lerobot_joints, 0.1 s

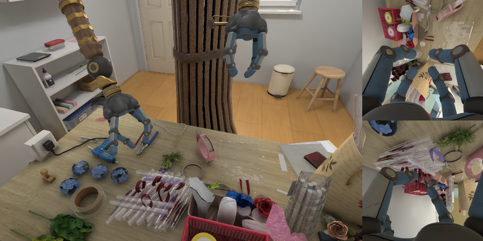R joints -68 -67 30 89 -1 3 5, 349 -560 894, 60 17 -78, 36 81 45, 35, tips 0 -27 179, 146 0 157, 0 27 179, -146 0 158. L joints 6 65 -120 116 23 -75 136, 424 -200 1108, 40 -30 -87, -92 -19 -35, 44, tips 0 32 179, 32 0 179, 0 -32 179, -31 0 179. Torso joints 699. Camera 868 -619 1361, -72 32 -61, 43 90 -3
{"right_j1.pos": -68.5, "right_j2.pos": -66.7, "right_j3.pos": 29.8, "right_j4.pos": 88.6, "right_j5.pos": -0.9, "right_j6.pos": 3.3, "right_j7.pos": 4.6, "right_grip.pos": 18, "right_thumb_x.pos": 0.0, "right_thumb_y.pos": -27.3, "right_thumb_z.pos": 179.2, "right_index_x.pos": 146.1, "right_index_y.pos": 0.1, "right_index_z.pos": 157.3, "right_middle_x.pos": 0.1, "right_middle_y.pos": 27.1, "right_middle_z.pos": 179.0, "right_ring_x.pos": -145.7, "right_ring_y.pos": -0.3, "right_ring_z.pos": 157.7, "left_j1.pos": 6.1, "left_j2.pos": 65.5, "left_j3.pos": -119.8, "left_j4.pos": 115.5, "left_j5.pos": 23.1, "left_j6.pos": -75.0, "left_j7.pos": 135.9, "left_grip.pos": 22, "left_thumb_x.pos": 0.0, "left_thumb_y.pos": 31.7, "left_thumb_z.pos": 178.7, "left_index_x.pos": 31.8, "left_index_y.pos": -0.2, "left_index_z.pos": 179.1, "left_middle_x.pos": -0.1, "left_middle_y.pos": -31.5, "left_middle_z.pos": 178.7, "left_ring_x.pos": -31.5, "left_ring_y.pos": 0.3, "left_ring_z.pos": 179.3, "t1.pos": 699.2}

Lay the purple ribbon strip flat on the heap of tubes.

{"right_j1.pos": -65.8, "right_j2.pos": -66.7, "right_j3.pos": 29.9, "right_j4.pos": 89.8, "right_j5.pos": -21.8, "right_j6.pos": 3.6, "right_j7.pos": 23.4, "right_grip.pos": 18, "right_thumb_x.pos": 0.0, "right_thumb_y.pos": -28.1, "right_thumb_z.pos": 179.6, "right_index_x.pos": 145.5, "right_index_y.pos": 0.1, "right_index_z.pos": 157.9, "right_middle_x.pos": 0.2, "right_middle_y.pos": 27.3, "right_middle_z.pos": 179.6, "right_ring_x.pos": -145.0, "right_ring_y.pos": -0.3, "right_ring_z.pos": 158.1, "left_j1.pos": 6.1, "left_j2.pos": 65.5, "left_j3.pos": -119.9, "left_j4.pos": 115.5, "left_j5.pos": 23.1, "left_j6.pos": -75.0, "left_j7.pos": 135.9, "left_grip.pos": 23, "left_thumb_x.pos": 0.0, "left_thumb_y.pos": 32.2, "left_thumb_z.pos": 178.7, "left_index_x.pos": 32.5, "left_index_y.pos": -0.4, "left_index_z.pos": 179.2, "left_middle_x.pos": -0.2, "left_middle_y.pos": -32.3, "left_middle_z.pos": 178.7, "left_ring_x.pos": -31.6, "left_ring_y.pos": 0.4, "left_ring_z.pos": 179.3, "t1.pos": 699.4}
